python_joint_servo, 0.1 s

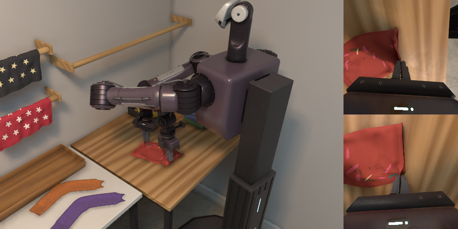R joints 78 -16 -112 54 -67 5 48, 443 132 815, -5 4 -100, 91 41 -3, 3. L joints 84 43 -122 131 -62 -21 77, 243 143 838, -9 -5 -99, -99 10 9, 2. Torso joints 769. Base. Camera -626 895 1822, 63 -55 -54, -64 -77 3
right.servo_j([1.365, -0.277, -1.955, 0.939, -1.164, 0.089, 0.842])
right.gripper.move(0.003)
left.servo_j([1.470, 0.746, -2.135, 2.290, -1.076, -0.369, 1.344])
left.gripper.move(0.002)
torso.move(0.769)
base.move(0.000, 0.000, 0.000)

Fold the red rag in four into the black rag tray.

right.servo_j([1.361, -0.277, -1.957, 0.938, -1.161, 0.089, 0.842])
right.gripper.move(0.000)
left.servo_j([1.469, 0.743, -2.135, 2.289, -1.078, -0.368, 1.342])
left.gripper.move(0.014)
